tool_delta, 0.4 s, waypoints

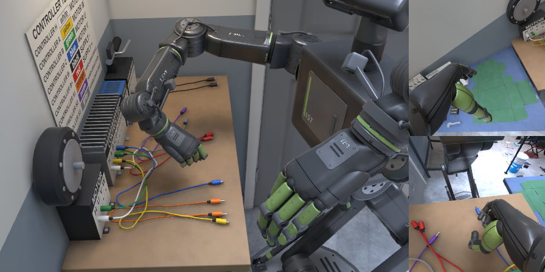R -58 686 779, 7 90 44, 85 18 -50, 16, tips 17 25 106, 17 69 107, 6 44 74, -10 41 66, -21 39 60. L 127 403 331, 0 100 0, 96 0 26, 96, tips 15 12 123, 21 -106 124, 4 -106 125, -13 -107 122, -28 -104 102. Base. Camera 1634, -1 63 78, 100 2 0

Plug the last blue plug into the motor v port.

R500557507464508550499t499500500i500500500m500500500r500500500l500500500 L500500500500500500500t500500500m500500500 B500500500
